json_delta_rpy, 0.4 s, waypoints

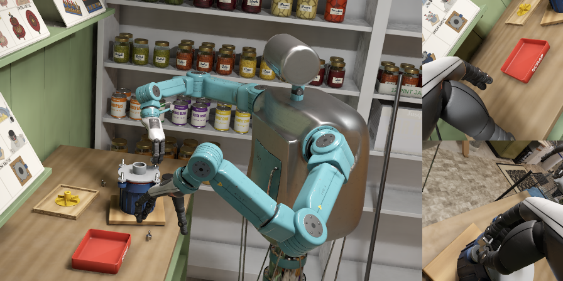R 421 -233 1035, 0 1 -100, 3 100 1, 8, tips 15 34 124, 24 57 125, 6 57 125. L 529 291 1090, 0 0 -100, -71 71 0, 96, tips 15 12 123, 21 -106 124, 4 -106 125. Base. Camera 861 1459 1760, -33 -88 -35, -94 31 9

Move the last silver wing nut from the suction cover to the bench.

{"right": {"position": {"x": -0.5, "y": -23.0, "z": 23.3}, "rotation": {"roll": -0.2, "pitch": 0.3, "yaw": -0.5}, "grip": 0.00, "thumb": {"thumb_x": 0.9, "thumb_y": 9.0, "thumb_z": -3.0}, "index": {"index_x": -1.0, "index_y": -5.0, "index_z": -2.0}, "middle": {"middle_x": 0.1, "middle_y": -3.9, "middle_z": -2.0}}, "left": {"position": {"x": -0.5, "y": 0.0, "z": 0.3}}, "base": {"forward": -0.1, "left": -0.1, "turn_left": 0.0}}
